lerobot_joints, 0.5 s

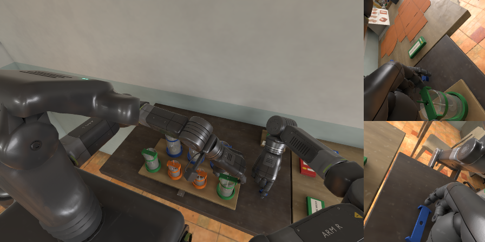R joints 94 51 -101 85 115 -107 -130, 403 -322 18, -2 -9 -100, -98 21 0, 53, tips 15 0 124, 15 93 126, 6 43 74, -10 41 66, -22 39 59. L joints 91 1 -82 107 69 -65 14, 326 -191 111, 19 0 -98, 0 100 0, 38, tips 15 -9 125, 15 -80 125, 6 -44 64, -10 -42 58, -22 -41 52. Torso joints 252. Base. Camera -5 -198 652, 66 32 -68, 39 -92 -6
{"right_j1.pos": 93.6, "right_j2.pos": 50.6, "right_j3.pos": -100.8, "right_j4.pos": 85.4, "right_j5.pos": 114.6, "right_j6.pos": -107.1, "right_j7.pos": -129.9, "right_grip.pos": 56, "right_thumb_x.pos": 14.8, "right_thumb_y.pos": -0.2, "right_thumb_z.pos": 124.2, "right_index_x.pos": 15.1, "right_index_y.pos": 93.2, "right_index_z.pos": 125.7, "right_middle_x.pos": 6.0, "right_middle_y.pos": 43.1, "right_middle_z.pos": 73.8, "right_ring_x.pos": -10.1, "right_ring_y.pos": 40.7, "right_ring_z.pos": 65.8, "right_little_x.pos": -21.6, "right_little_y.pos": 39.3, "right_little_z.pos": 59.5, "left_j1.pos": 90.6, "left_j2.pos": 1.1, "left_j3.pos": -81.9, "left_j4.pos": 106.6, "left_j5.pos": 68.8, "left_j6.pos": -65.4, "left_j7.pos": 14.4, "left_grip.pos": 39, "left_thumb_x.pos": 14.7, "left_thumb_y.pos": -9.3, "left_thumb_z.pos": 124.5, "left_index_x.pos": 15.0, "left_index_y.pos": -79.8, "left_index_z.pos": 125.4, "left_middle_x.pos": 6.0, "left_middle_y.pos": -44.0, "left_middle_z.pos": 64.3, "left_ring_x.pos": -10.2, "left_ring_y.pos": -41.9, "left_ring_z.pos": 57.7, "left_little_x.pos": -21.7, "left_little_y.pos": -40.9, "left_little_z.pos": 52.1, "t1.pos": 252.0, "forward.pos": 0.0, "left.pos": 0.0, "turn_left.pos": 0.0}

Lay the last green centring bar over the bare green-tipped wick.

{"right_j1.pos": 93.4, "right_j2.pos": 50.6, "right_j3.pos": -100.8, "right_j4.pos": 85.3, "right_j5.pos": 114.5, "right_j6.pos": -107.0, "right_j7.pos": -129.9, "right_grip.pos": 51, "right_thumb_x.pos": 14.8, "right_thumb_y.pos": 4.3, "right_thumb_z.pos": 124.2, "right_index_x.pos": 15.1, "right_index_y.pos": 90.7, "right_index_z.pos": 125.7, "right_middle_x.pos": 6.0, "right_middle_y.pos": 43.2, "right_middle_z.pos": 73.9, "right_ring_x.pos": -10.1, "right_ring_y.pos": 40.7, "right_ring_z.pos": 65.3, "right_little_x.pos": -20.5, "right_little_y.pos": 38.6, "right_little_z.pos": 59.4, "left_j1.pos": 90.3, "left_j2.pos": 1.1, "left_j3.pos": -82.2, "left_j4.pos": 106.5, "left_j5.pos": 68.4, "left_j6.pos": -65.1, "left_j7.pos": 14.3, "left_grip.pos": 23, "left_thumb_x.pos": 15.3, "left_thumb_y.pos": -13.3, "left_thumb_z.pos": 124.6, "left_index_x.pos": 15.4, "left_index_y.pos": -76.3, "left_index_z.pos": 125.4, "left_middle_x.pos": 6.0, "left_middle_y.pos": -44.0, "left_middle_z.pos": 64.2, "left_ring_x.pos": -10.5, "left_ring_y.pos": -41.3, "left_ring_z.pos": 57.5, "left_little_x.pos": -21.3, "left_little_y.pos": -40.9, "left_little_z.pos": 52.0, "t1.pos": 252.0, "forward.pos": -0.1, "left.pos": 0.1, "turn_left.pos": 0.0}
